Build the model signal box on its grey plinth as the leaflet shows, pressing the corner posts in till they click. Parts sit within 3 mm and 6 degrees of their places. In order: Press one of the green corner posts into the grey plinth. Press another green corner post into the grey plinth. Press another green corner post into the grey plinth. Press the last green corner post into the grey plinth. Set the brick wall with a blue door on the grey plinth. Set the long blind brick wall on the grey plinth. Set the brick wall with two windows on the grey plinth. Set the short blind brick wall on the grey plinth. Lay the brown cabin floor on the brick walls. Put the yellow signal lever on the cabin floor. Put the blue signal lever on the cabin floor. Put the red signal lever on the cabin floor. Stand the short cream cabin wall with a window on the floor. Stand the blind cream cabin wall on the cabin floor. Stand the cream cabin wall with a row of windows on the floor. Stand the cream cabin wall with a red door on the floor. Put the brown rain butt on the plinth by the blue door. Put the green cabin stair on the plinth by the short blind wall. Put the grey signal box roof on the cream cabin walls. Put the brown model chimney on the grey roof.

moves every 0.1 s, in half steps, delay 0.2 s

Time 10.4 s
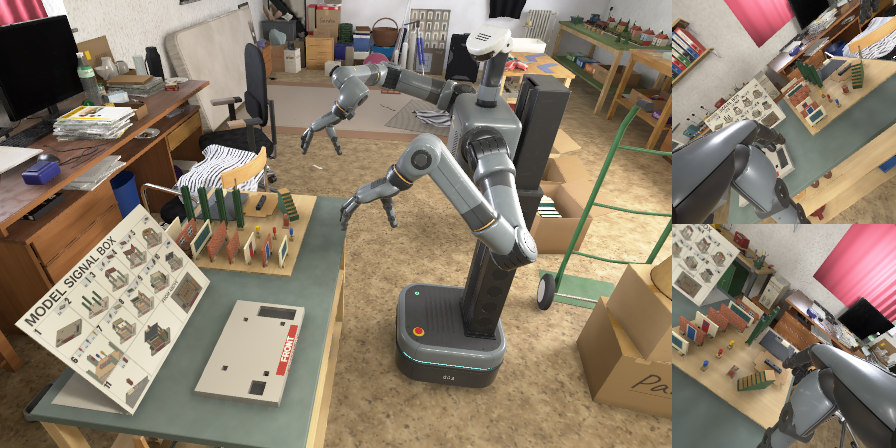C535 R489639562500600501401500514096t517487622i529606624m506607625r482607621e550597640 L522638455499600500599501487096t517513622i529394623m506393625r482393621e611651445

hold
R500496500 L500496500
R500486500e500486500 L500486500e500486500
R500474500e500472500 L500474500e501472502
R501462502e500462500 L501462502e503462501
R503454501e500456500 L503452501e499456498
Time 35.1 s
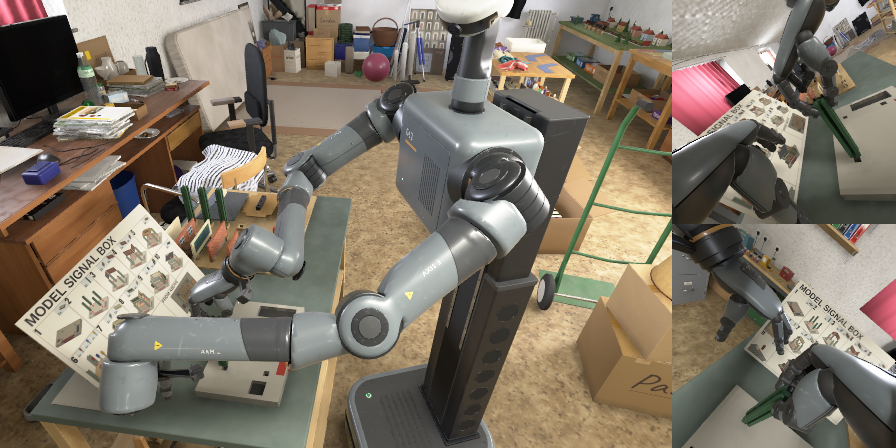C535 R438662394498600499400499507013t516532623i525561625m506561624r487542556e482618482 L417668371490596525535527410096t517513622i529394623m506393625r482393621e512614352

R500500500
R498502501500502500500
R498504501502504499500
R497504499502504499500
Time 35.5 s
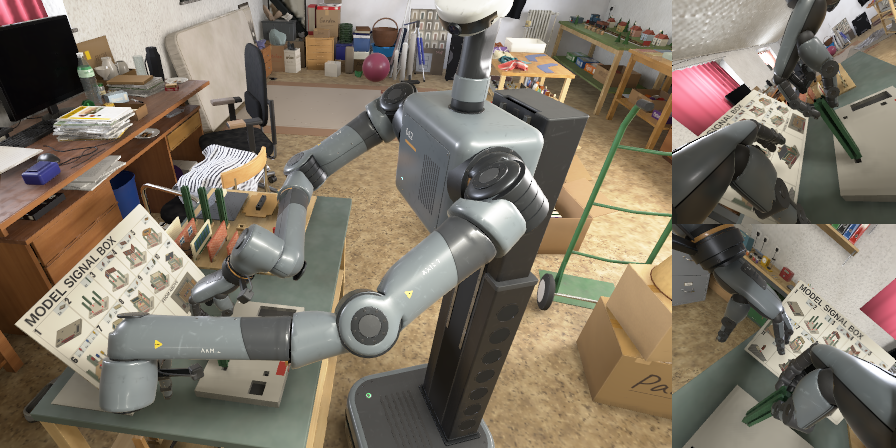C535 R438662394498600498400499507013t516532623i525561625m506561624r487542556e482619482 L417668372490596525535527410096t517513622i529394623m506393625r482393621e512614352

R497504499502504499500
R498506501
R500510500500502500500
R500512500
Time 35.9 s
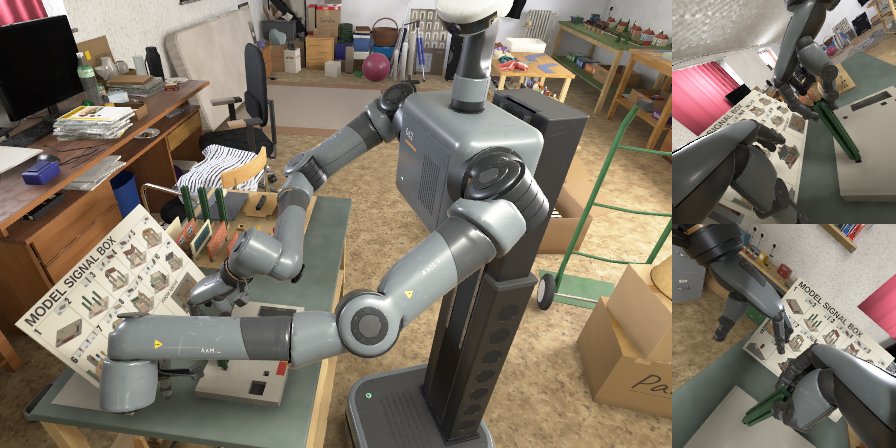C535 R437663394499600500401499511013t516532623i525561625m506561624r487542556e482619481 L417668372490596525535527410096t517513622i529394623m506393625r482393621e512614352

R500512500
R500508500
hold
hold
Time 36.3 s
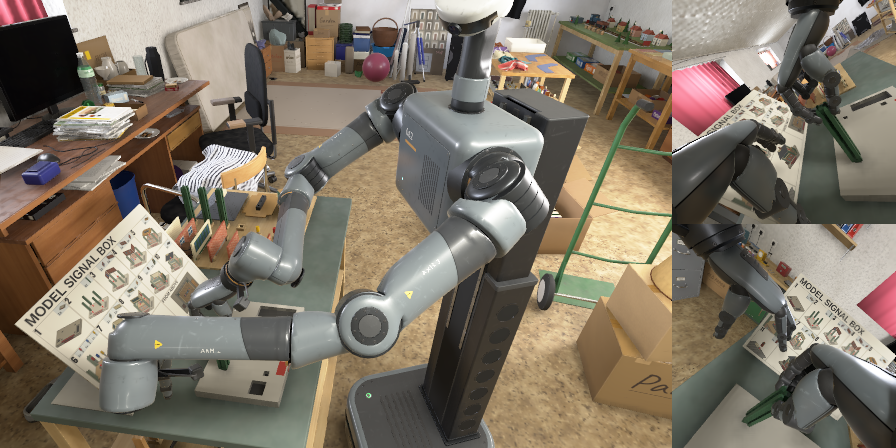C535 R437666394499600500401499511013t516532623i525561625m506561624r487542556e483620480 L417668372490596525535527410096t517513622i529394623m506393625r482393621e512614352

hold
R501508502
R501516502
R500520500
R500524500
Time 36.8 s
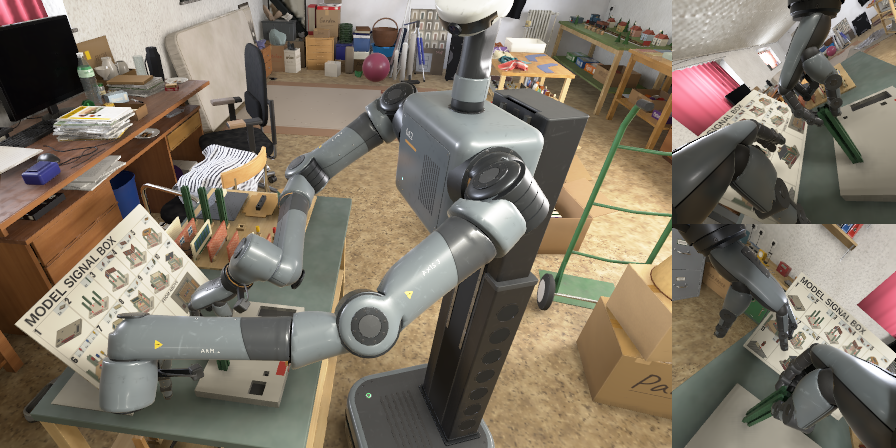C535 R437667394499600500401499511013t516532623i525561625m506561624r487542556e483620480 L417668372490596525535527410096t517513622i529394623m506393625r482393621e512614352

R501524502
hold
hold
R501514502
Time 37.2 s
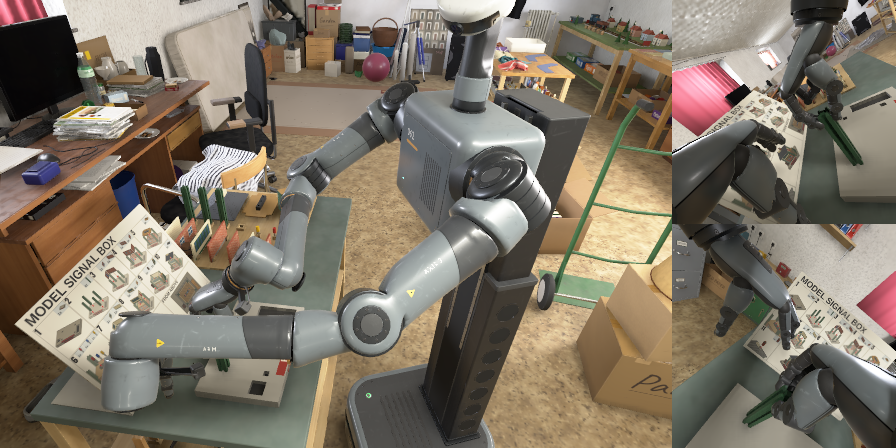C535 R437668394498600499401498511013t516532623i525561624m506561624r487542556e483620480 L418667372490596525535527410096t517513622i529394623m506393625r482393621e512614352

R501506502
R500500500e494492502
R500494500
R502492499
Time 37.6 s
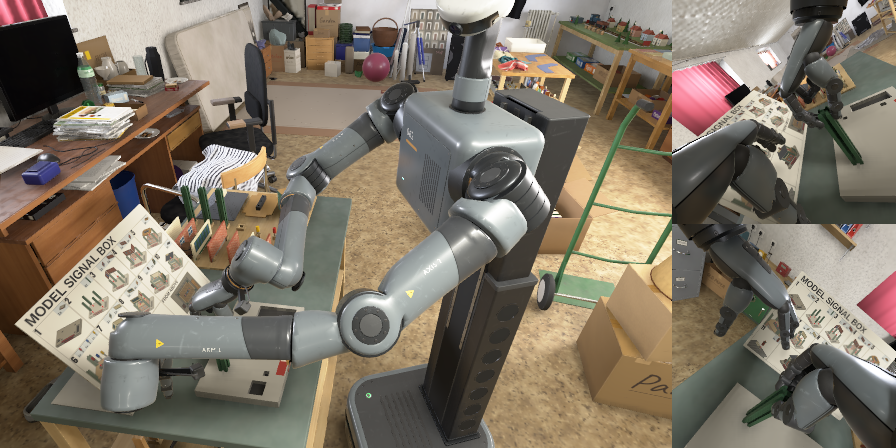C535 R437667394499600499401499511013t516532623i525561624m506561624r487542556e483620480 L417668372490596525535527410096t517513622i529394623m506393625r482393621e512614352

hold
hold
Rt502516495i499492498m500492497
Rt501500500i500499500m500499500
Rt500499500i500501500m500501500
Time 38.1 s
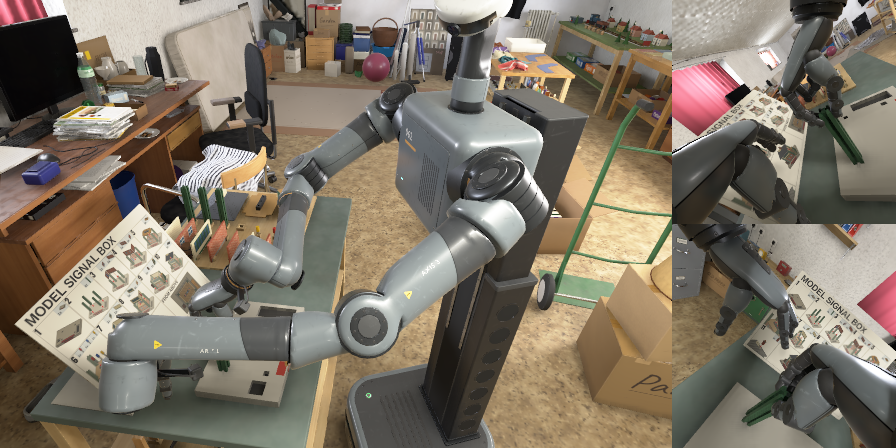C535 R437667394499600500401499511014t516532623i525562625m506562624r487542556e482619480 L417668372490596525535527410096t517513622i529394623m506393625r482393621e512614352

Rt500499500i500501500m500501500
Rt500499499i500502499m500502499
Rt500498499i500502499m500502499
Rt500494500i501506500m500506500r500499504
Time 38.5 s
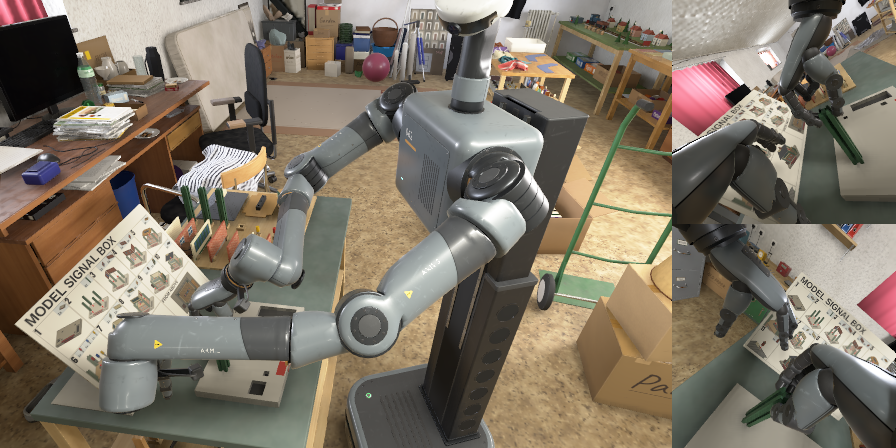C535 R437666394499600499401499511019t516529623i525564625m506564625r487542556e482619480 L417668372490596525535527410096t517513622i529394623m506393625r482393621e512614352

Rt500496500m500505500r500499505 L500500500
Ri500503500m500503500r500499505
Rr500499506
Rr500499505
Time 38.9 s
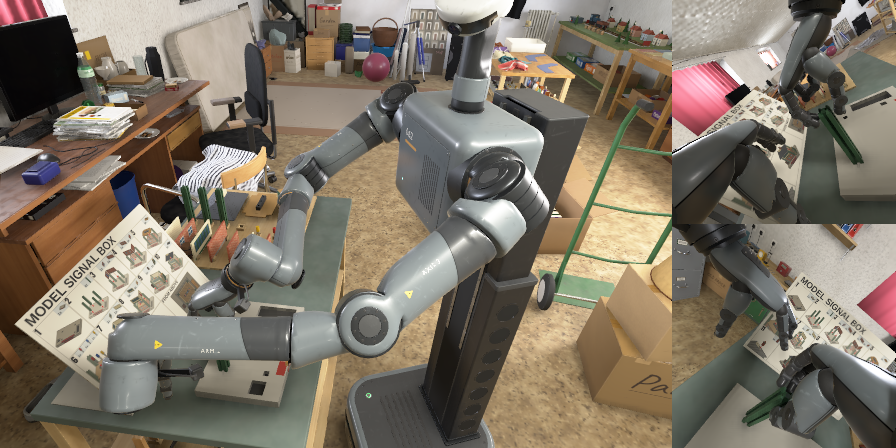C535 R437666394499600500401499511028t516525623i526570625m506569624r487541561e482619480 L417668372490596525535527410096t517513622i529394623m506393625r482393621e512614352

Rr500500504
hold
hold
R498474501t501498500i500502500m500502500
R498446501
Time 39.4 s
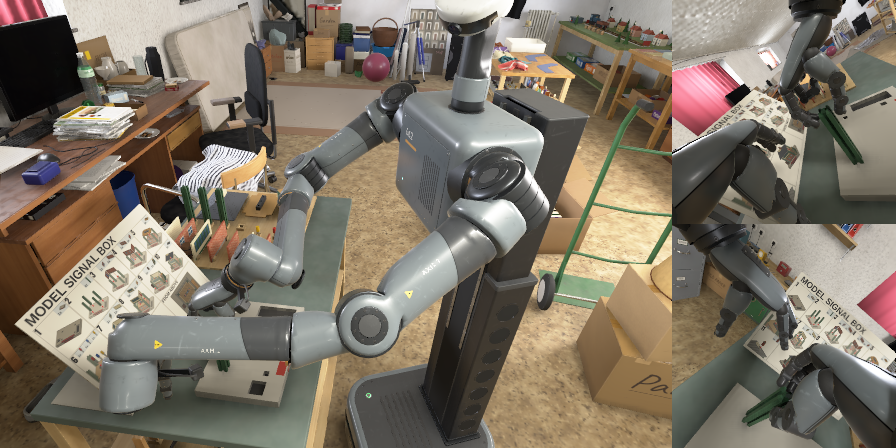C535 R437666394499600500401499511028t516525623i526569624m506569624r487540566e482619480 L417668372490596525535527410096t517513622i529394623m506393625r482393621e512614352

R500418500
R502402499
R502396499e480462492
R500404504e481462494
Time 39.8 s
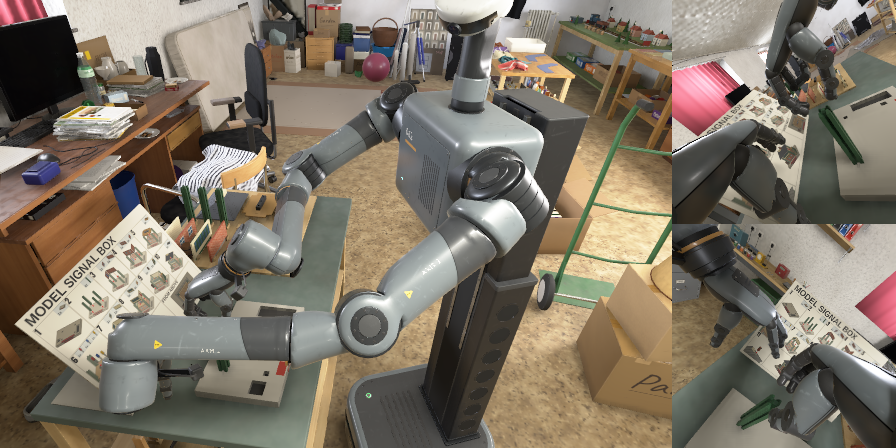C535 R437653394499600499401499511032t517523623i526571624m506571624r487541567e480615480 L417668372490596525535527410096t517513622i529394623m506393625r482393621e512614352

R496424523e485474512
R489446545
R482466573
R480482595
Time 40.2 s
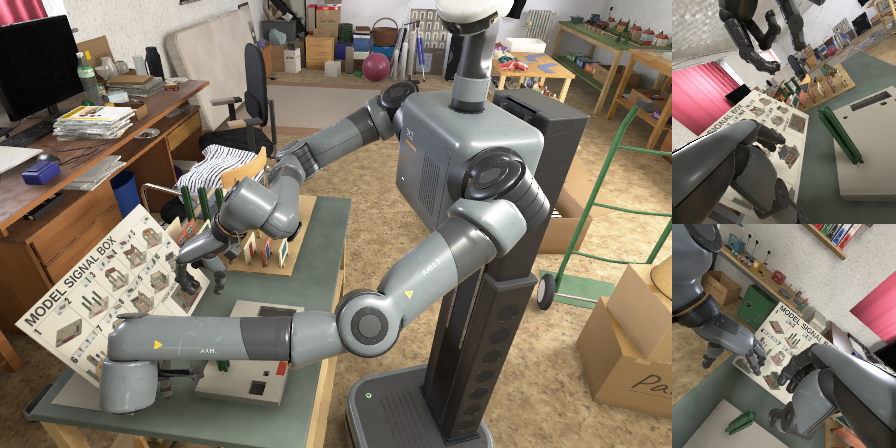C535 R436634397499600499401499511032t517523623i526571624m506571624r487541567e476609483 L417668371490596525535527410096t517513622i529394623m506393625r482393621e512614352

R478494606e504506592
R478502606
R477508605
R477510605
